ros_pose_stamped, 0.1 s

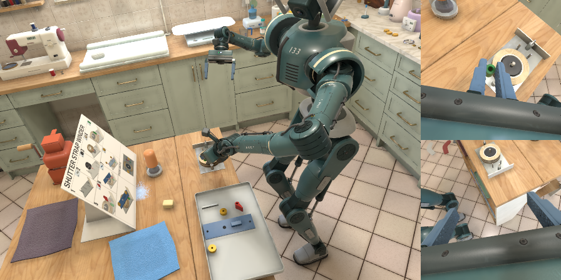R 352 -244 230, 29 68 -68, 95 -29 11, 110. L 500 124 95, 44 -64 -63, -82 -57 0, 15. Base. Camera 548 1052 880, -7 -79 -61, -98 18 -13
right_pose: {position: {x: 0.3523, y: -0.2437, z: 0.2295}, orientation: {x: -0.723, y: -0.562, z: -0.350, w: 0.196}}
right_gripper: {position: 0.1100}
left_pose: {position: {x: 0.4997, y: 0.1236, z: 0.0952}, orientation: {x: 0.801, y: -0.419, z: 0.380, w: 0.198}}
left_gripper: {position: 0.0149}
base: {forward: 0.0000, left: 0.0000, turn_left: 0.000}

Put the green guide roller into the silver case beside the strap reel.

right_pose: {position: {x: 0.3525, y: -0.2438, z: 0.2293}, orientation: {x: -0.723, y: -0.562, z: -0.350, w: 0.197}}
left_pose: {position: {x: 0.4957, y: 0.1066, z: 0.0938}, orientation: {x: 0.784, y: -0.452, z: 0.368, w: 0.213}}
left_gripper: {position: 0.0078}
